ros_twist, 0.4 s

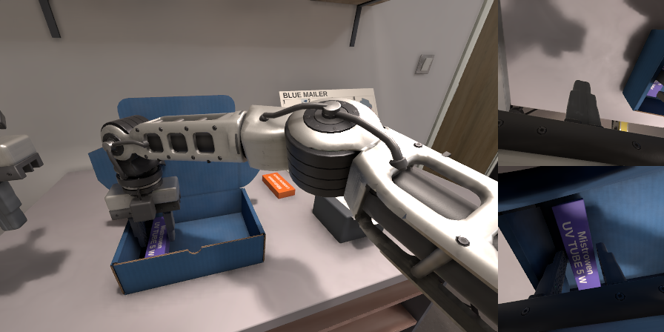R 459 129 38, 0 0 -100, 13 -99 0, 42. L 412 303 142, 0 0 -100, 12 -99 0, 0. Base. Camera 131 -13 347, 89 -12 -44, -14 -99 0

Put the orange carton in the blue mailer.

right_twist: {linear: {x: 0.003, y: -0.109, z: 0.163}, angular: {x: 0.00, y: -0.03, z: 0.02}}
right_gripper: {position: 0.042}
left_twist: {linear: {x: 0.002, y: -0.002, z: 0.000}, angular: {x: 0.00, y: 0.00, z: 0.00}}
left_gripper: {position: 0.000}
cmd_vel: {linear: {x: 0.000, y: 0.000}, angular: {z: 0.000}}
